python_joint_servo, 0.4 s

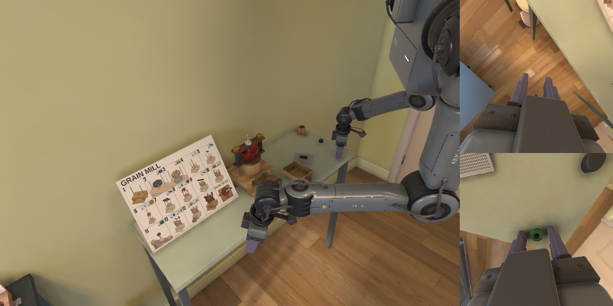R joints -25 -3 41 81 -26 -57 -10, 130 -444 14, 0 0 -100, -11 -99 0, 46. L joints -8 -1 3 97 3 -74 -3, 435 270 167, 26 2 -97, 6 -100 0, 34. Torso joints 705. Base. Camera 300 790 908, 25 -77 -59, -96 -25 -9
right.servo_j([-0.445, -0.047, 0.707, 1.413, -0.459, -0.987, -0.170])
right.gripper.move(0.046)
left.servo_j([-0.146, -0.024, 0.060, 1.697, 0.052, -1.287, -0.053])
left.gripper.move(0.034)
torso.move(0.705)
base.move(0.000, 0.000, 0.000)

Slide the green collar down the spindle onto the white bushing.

right.gripper.move(0.014)
